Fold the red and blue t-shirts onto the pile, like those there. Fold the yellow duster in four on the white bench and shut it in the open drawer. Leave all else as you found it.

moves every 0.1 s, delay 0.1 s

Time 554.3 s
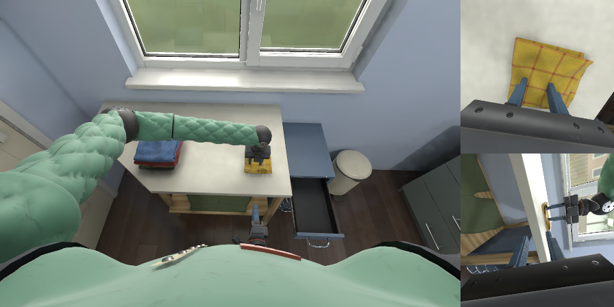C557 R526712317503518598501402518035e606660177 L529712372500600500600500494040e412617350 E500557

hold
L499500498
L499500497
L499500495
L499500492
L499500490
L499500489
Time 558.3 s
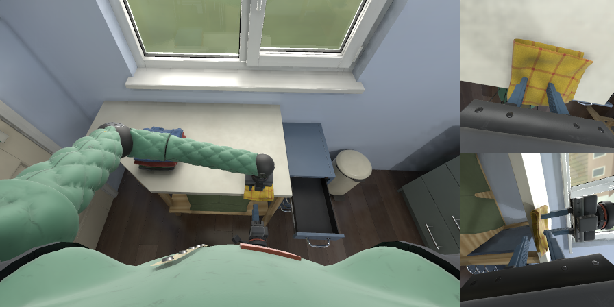C557 R526712318503518598501402518038e606660177 L528712339500600500600500494040e407626343 E500557

R503503529
R501503531
R500502522500500499500
R499500507
hold
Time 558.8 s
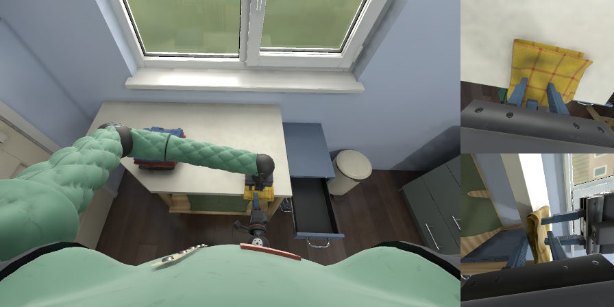C558 R527714331503518598500402518040e603665186 L528712338500600500600500494040e407626343 E500557

hold
R500497499500500500470
R500495499500501500460
hold
R499498499
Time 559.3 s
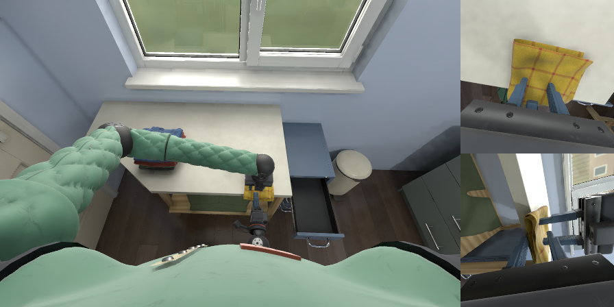C557 R527713331504518598501402518028e602665185 L528712338500600500600500494040e407626343 E500557

hold
hold
hold
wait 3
R499499499500499500500 L498489501500501500500
L497476503
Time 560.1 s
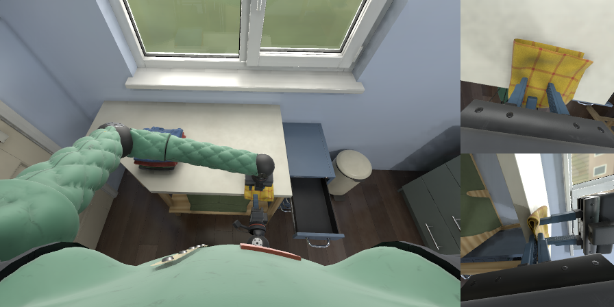C557 R527713331504517598501402517004e602665185 L528712338500600500600500494040e407626343 E500557

L494466507499503499500e490481510
L488463510499506498500e483475511
L479464515500508497500e474473508
L469466518500509497500e465471505
R499498500 L462469519500509497500e459470501
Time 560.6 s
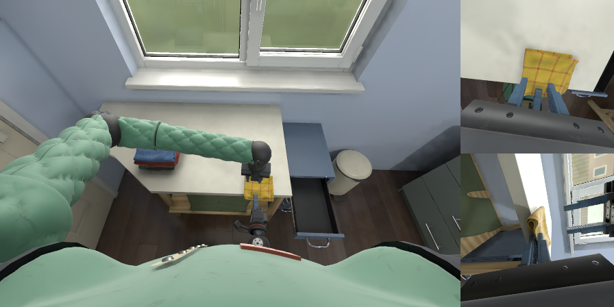C557 R527713331503518598501402518004e603665185 L523696343503600500599497485040e398616347 E500557

R500497500 L460472518500508498500e457471497
R500497499499500500500 L459472516501509498500e457471494
R500496499498500500500 L459472514501509498500e457471491
R500494500495500500500 L460473511502509498500e459472489
R500491500493500501500 L460472510503510498500
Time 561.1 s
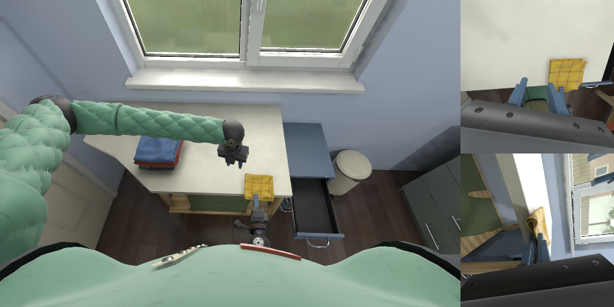C558 R527712331503519598501402519004e603665184 L501681353507600500595493469040e375599344 E500557

R499487500492500501500 L459474509504510498500
R500485501492500500500 L459476508504510499500
R501484502492500500500 L459477506504510499500e462473479
R501484503491500500500 L461479504503510499500e463474477
R502482505487500500500 L462481503503509499500e465478474
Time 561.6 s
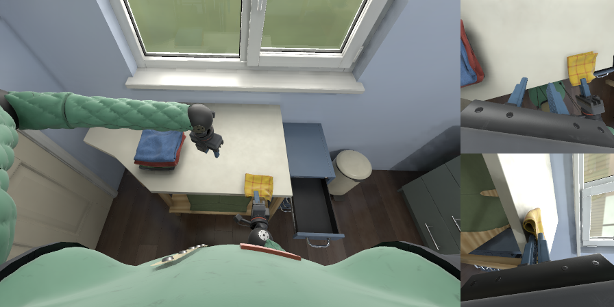C557 R528706332503534594501406534004e603664183 L479667358512599506586493450040e352584334 E500557

R502479508483500501500 L462483501504509499500e466481471
R502476510481500501500 L464484500504509499500e468480471
R502474511480500501500 L464486500504509499500
R503474511481500501500 L465488500503508500500
R504474512481500500500 L465491498502507500500
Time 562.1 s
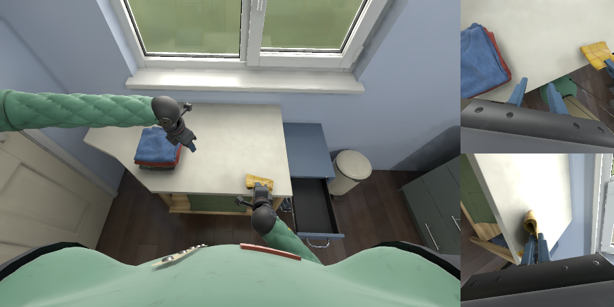C557 R528694337502561579502421561004e609668198 L458658360516598510576495435040e333573318 E500557

R505476512482500500500 L469492497502506500500
R506477511484500501500 L473494495502505500500
R506481509487500501500 L478495495501503501500
R505485507491501500500 L485497496501502501500
R504492504495501500500 L493498497
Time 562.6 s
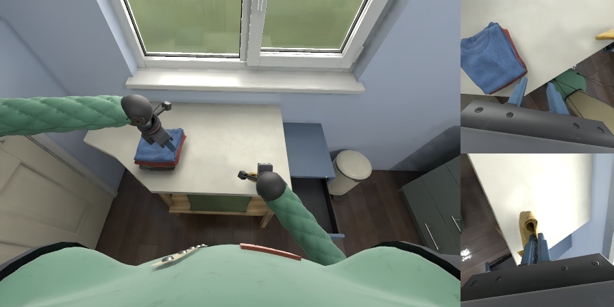C558 R531682343501582557502443582004e607674219 L441655358517598512569497428040e322567302 E500557

hold
L501498499
hold
hold
hold
